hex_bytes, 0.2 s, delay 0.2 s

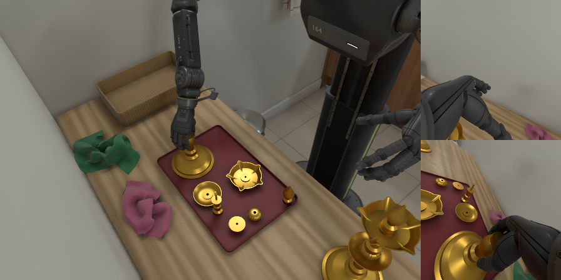R -126 739 659, 1 100 1, -33 2 -95, 45, tips 12 10 104, 18 67 105, 3 68 106, -10 68 102, -23 70 92. L 217 397 329, -77 58 24, 28 -4 96, 81, tips 13 10 103, 18 -89 104, 3 -89 105, -11 -90 102, -24 -88 86. Base. Camera 1696, -6 75 66, 100 8 0

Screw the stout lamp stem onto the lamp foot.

8008008008008008006FC8008008008008008008008008008008008008008008007FF8047FC800800800000800800800800800800800800800800800800800800800800800800
